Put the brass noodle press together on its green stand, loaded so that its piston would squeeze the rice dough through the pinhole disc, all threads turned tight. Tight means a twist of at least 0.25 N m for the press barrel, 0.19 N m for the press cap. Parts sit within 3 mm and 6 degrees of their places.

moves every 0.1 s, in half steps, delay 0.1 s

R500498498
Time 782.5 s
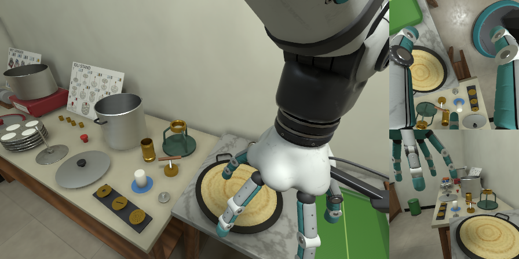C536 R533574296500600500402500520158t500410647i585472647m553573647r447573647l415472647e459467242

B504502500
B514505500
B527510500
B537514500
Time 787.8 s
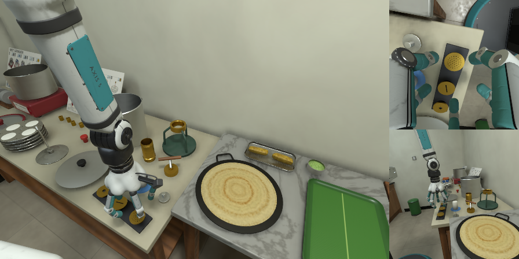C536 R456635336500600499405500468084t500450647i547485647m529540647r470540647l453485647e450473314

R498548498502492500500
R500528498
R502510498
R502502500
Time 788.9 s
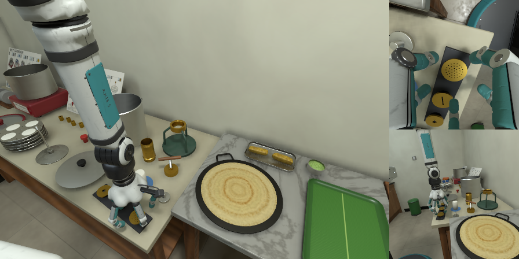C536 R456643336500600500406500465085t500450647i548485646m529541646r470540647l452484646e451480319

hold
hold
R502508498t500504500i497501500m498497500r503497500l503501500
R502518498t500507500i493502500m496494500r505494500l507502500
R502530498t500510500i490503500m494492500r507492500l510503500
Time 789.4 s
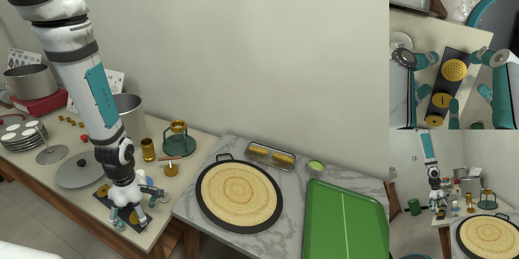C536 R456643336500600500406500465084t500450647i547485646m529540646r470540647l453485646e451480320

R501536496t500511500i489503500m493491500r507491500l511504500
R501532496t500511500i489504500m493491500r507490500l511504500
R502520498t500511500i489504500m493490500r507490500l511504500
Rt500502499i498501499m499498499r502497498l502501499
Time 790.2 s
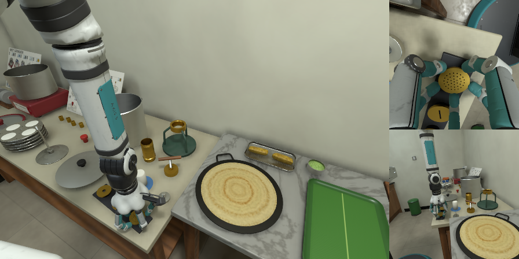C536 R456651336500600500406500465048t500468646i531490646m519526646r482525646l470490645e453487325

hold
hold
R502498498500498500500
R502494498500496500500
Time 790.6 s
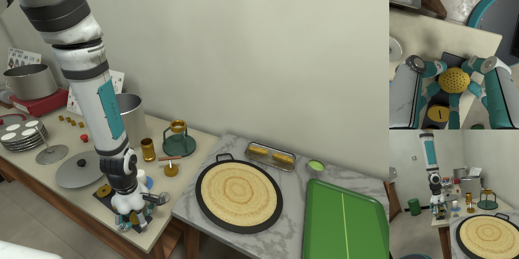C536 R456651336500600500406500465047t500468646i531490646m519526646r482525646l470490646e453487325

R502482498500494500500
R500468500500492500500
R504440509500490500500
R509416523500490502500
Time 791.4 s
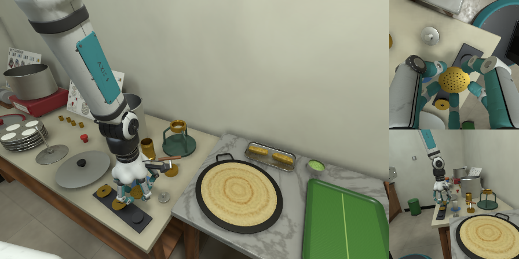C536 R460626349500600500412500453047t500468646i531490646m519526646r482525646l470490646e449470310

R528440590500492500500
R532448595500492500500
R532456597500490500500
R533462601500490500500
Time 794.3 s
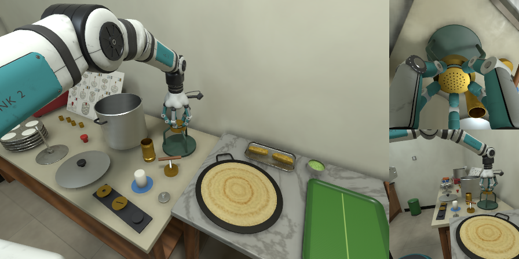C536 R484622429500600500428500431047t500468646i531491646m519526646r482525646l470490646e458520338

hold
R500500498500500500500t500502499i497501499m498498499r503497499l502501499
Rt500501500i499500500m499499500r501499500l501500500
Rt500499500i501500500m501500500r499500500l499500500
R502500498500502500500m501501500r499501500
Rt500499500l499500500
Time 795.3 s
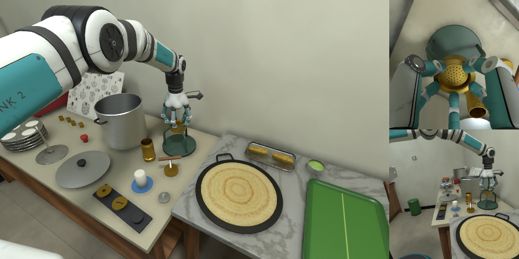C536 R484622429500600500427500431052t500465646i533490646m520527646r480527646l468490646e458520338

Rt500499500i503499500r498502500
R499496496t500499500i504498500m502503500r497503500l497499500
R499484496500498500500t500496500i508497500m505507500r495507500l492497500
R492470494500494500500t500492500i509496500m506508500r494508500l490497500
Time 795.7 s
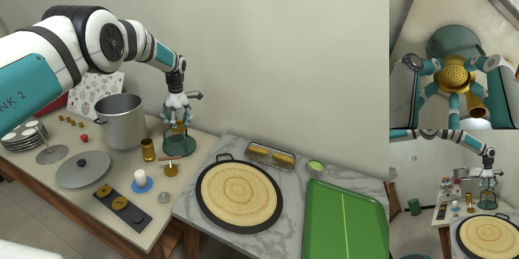C536 R484622429500600500427500431056t500463646i535489646m521529646r478529646l466489646e458520338

R470460478500486500500t500489500i509496500m507509500r494509500l490497500
R444460461500480500500t500490500i508497500m506508500r495508500l491497500
R422472446500480500500t500493500
R409492440500480500500
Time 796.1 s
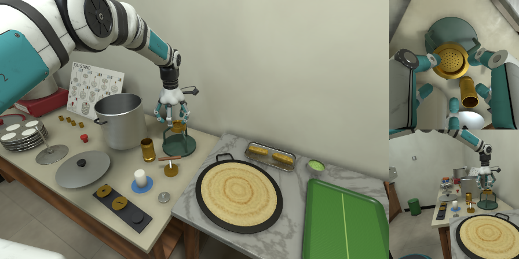C536 R475615423500600500436500424082t500451646i546485646m529539646r471539646l454485646e452503334

R408512439500478500500
R416526443500478502500i501500501
R432536454498480502500m500500501r500500501
R451542466498482500500
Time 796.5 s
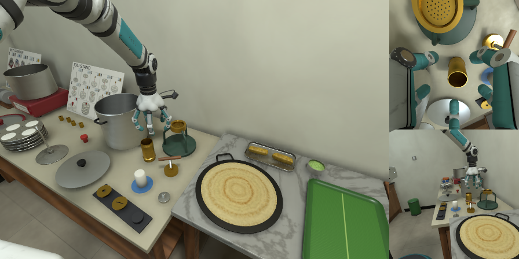C536 R456618411500600501448501414086t500449646i549484646m530541646r470541646l452484646e444493331

R475536481500488500500
R492526492500494502500
R499512496500496502500
hold
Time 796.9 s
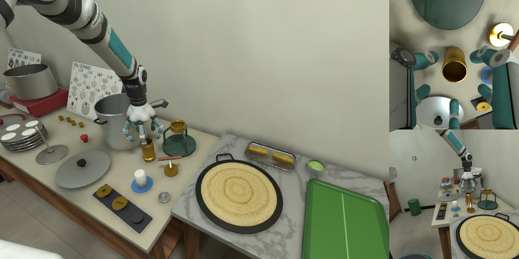C536 R451626408500600500455500411086t500449646i549484647m530541647r470541647l451484646e443495332

R502496498500500500500
hold
R502500498t500502500i498500500m499498500r501498500l501500501
R502512498t500505500i495502500m497495500r503495500l504501501
R502528498t500508501i492503500m495493500r505493500l508503501
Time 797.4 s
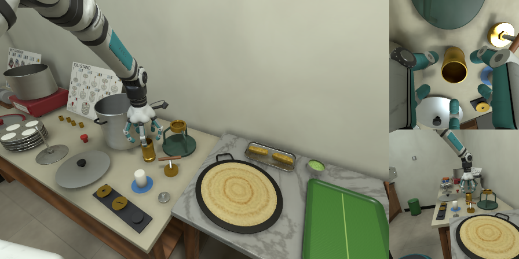C536 R451626408500600500456500410085t500449646i549484647m530541647r470541647l451484646e443495332

R502548498t500510500i489503500m493491500r506491500l510503500
R502562498t500511500i488503500m493491500r507491500l511504500
R502552498t500511500i488503500m493490500r507490500l511504500
R502534498t500512500i489504500m493490500r507490500l512504500
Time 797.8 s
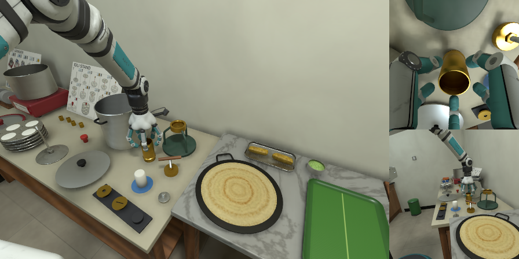C536 R451637408500600500455499410060t500462647i537488647m522531647r477531647l462488647e443504336

R502512498t500511500i489504500m495493500r505493500l512504500
Rt500503499i497501499m499499499r502498499l506502499
R501500496t500504498i494502497m496495497r504495497l504501498
Rt500509495i488504494m492488494r508489494l511503494
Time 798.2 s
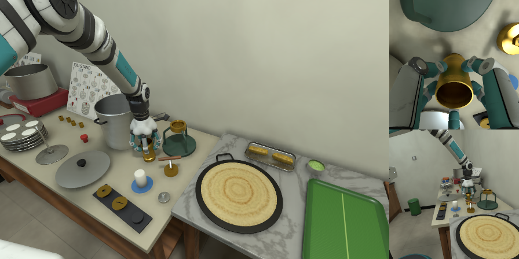C536 R451640408500600500455500410049t500468648i531490648m519526648r481526648l470490648e443505336

R502500498t500514494i481507491m488483491r512484491l518506491
Rt500515494i480507491m488483491r513483491l519506491
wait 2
R502496498
R502492498
R502482498
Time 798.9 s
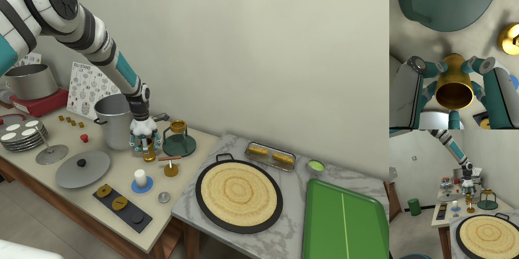C536 R451640408500600500456500410046t500469647i530490647m518525647r482525647l471491646e443505336

R502466498
R502438500
R504408501500502500500
R514392507
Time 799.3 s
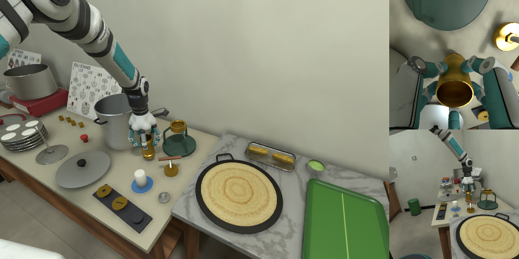C536 R452629408500600500455500411046t500469647i530489647m517526647r482524647l472491646e443497333

R525390511i481509491m490481491r512485491l517506492
R539398520
R550406532
R564422541
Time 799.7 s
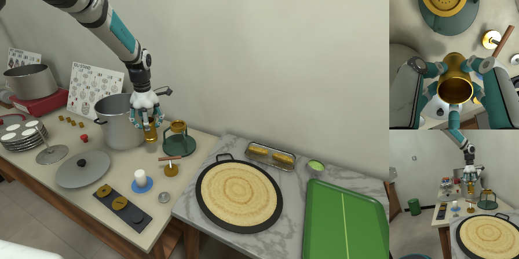C536 R459607413500600500455500411046t500470647i530488647m517526647r482524646l472491646e446489328

R576436545t500514494i481511491m491480491l516505493
R583456549
R583474551
R573498543500502498500
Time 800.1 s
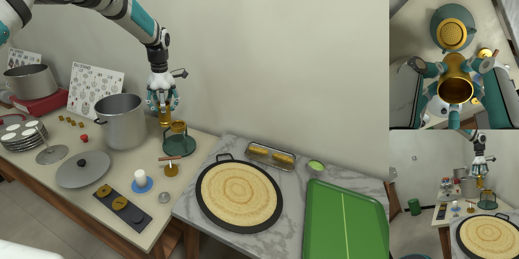C536 R476598423499600500455499411046t500470647i530489647m518526647r482524646l472491646e453498331

R556514532i481512491m492479491r512485492
R533520517
R513516505502500500500
R504506499
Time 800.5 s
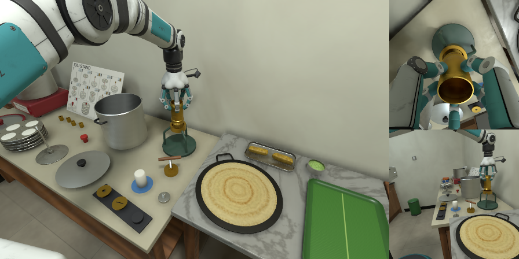C536 R484603428500600499454499411046t500470647i530489647m519526647r483525647l472491646e457509335

hold
R500496498502500500500i481513490m492479490
hold
hold
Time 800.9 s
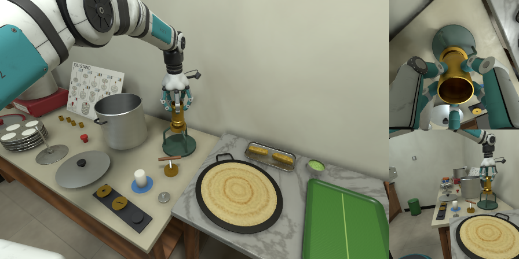C536 R484603429500600500454500411046t500470647i530489647m519526647r483525647l472491646e457508335

Ri481514490l515504494
hold
R501494496
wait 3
R500498498i481515490m492478490r511484492l514504494
R498502498
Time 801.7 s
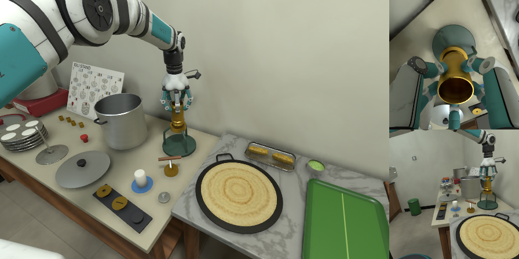C536 R484603428500600500454500411046t500470647i530489647m519526647r483525647l472491646e457508335

R498504498
R500504498500502500500
R502502498500516500500
R502502498500530500500
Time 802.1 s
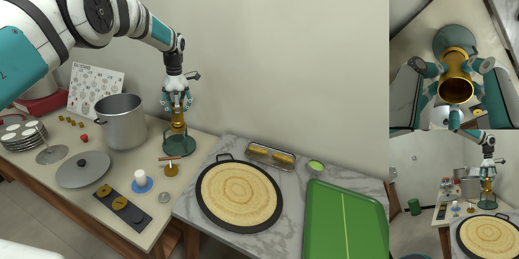C536 R483605429500600500452500412046t500470647i530489647m519526647r483525647l472491646e457510335

R502500498500536500500i481515489m493477489r511485492l513503494
R499500496500538500500
R499500496500538500500
R500500498500542500500
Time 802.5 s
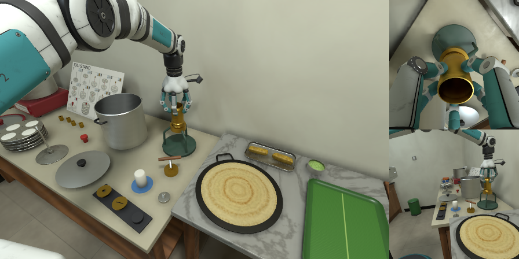C536 R483606429500600500433500425046t500470647i530489647m519526647r482525647l472491646e457510335

R501500496500566500500
R501500496500590500500
R501500496500602500500
R499498494500606500500i482516489r511485492l512504495
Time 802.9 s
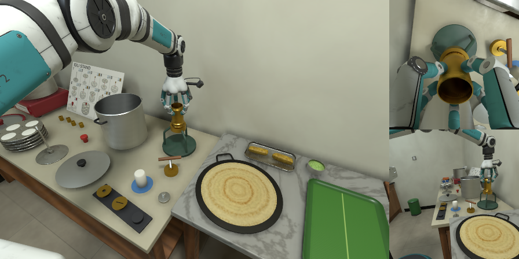C536 R484606429500600500404500473046t500470647i530489647m518526647r482524647l472491646e457511336

R499498494500608500500
R499498496500606500500
R499498496500606500500
R497498497500606500500
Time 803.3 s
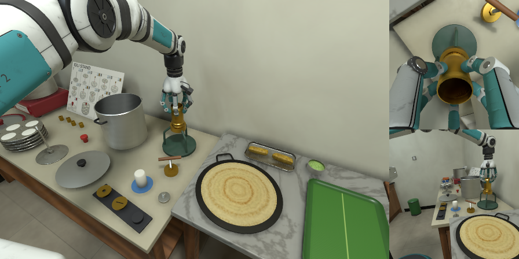C536 R484606429500600500408500540046t500470647i530489647m518526647r482524647l472491646e457511336

R497498497500606500500
R497498497500606500500
R497498497500606500500
R497498497500606500500
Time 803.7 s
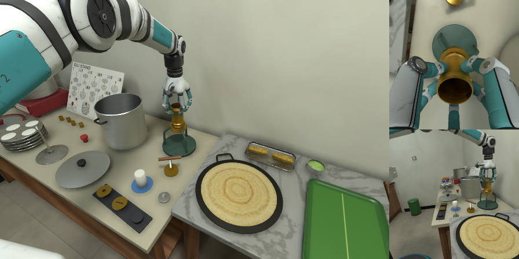C536 R484606429500600500463500593046t500470647i530489647m518526647r482524647l472491646e457511335

R498498498500606500500
R498498498500606500500
R498498498502606500500
R498498498502606500500
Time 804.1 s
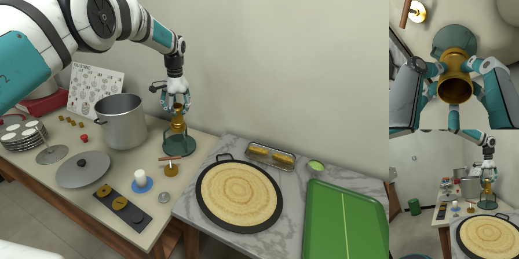C536 R484606428500600500539500592046t500470647i530489647m518526647r482524647l472491646e457511336

R498498498500606500500
R498498500500608500500
R498496500502608500500
R498496500502606500500
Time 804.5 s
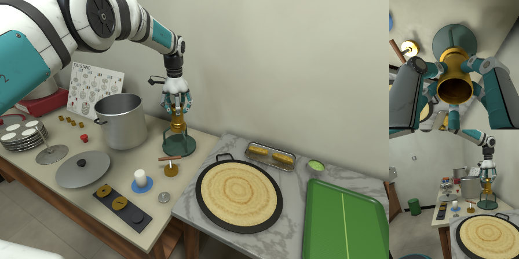C536 R484606428500600500596500528046t500470647i530489647m518526647r482524647l472491646e457510335

R500496500502606500500
R500496500502606500500i482515490m494477490r512486492l512503496
R500496500500606500500
R500496500500606500500
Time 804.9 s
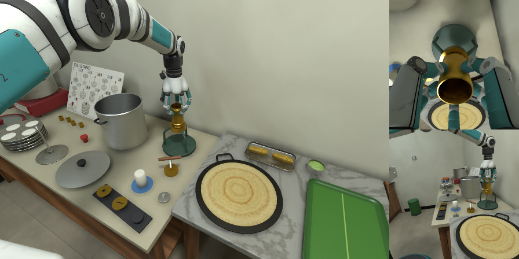C536 R483606428500600500588500452046t500470647i530489647m518526647r482525647l472491646e457511336

R502496500502606500500
R502496498502606500500
R502496498502606500500
R502496498500600500500
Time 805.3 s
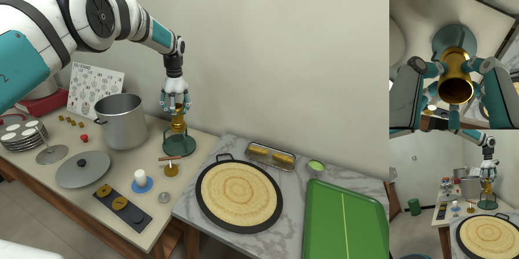C536 R483606429500600500529500404046t500470647i530489647m519526647r482525647l472491647e457511335

R502496498500564500500
hold
hold
hold
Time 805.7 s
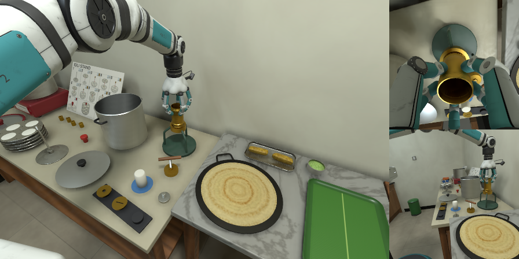C536 R483606429500600500491500400046t500470647i530489647m519526647r482525647l472491647e457511336

R503506495t500507498i490507496m496489496r506493497l506501498
R503512495t500501500i499500500m500499500r501500500l501500500
R503512495500498500500t500499500i501500500m501500500r500501500l499500500
R503512495500496500500m501500500r500501500
R503510495500492500500t500499500i501500500m501500500l499500500
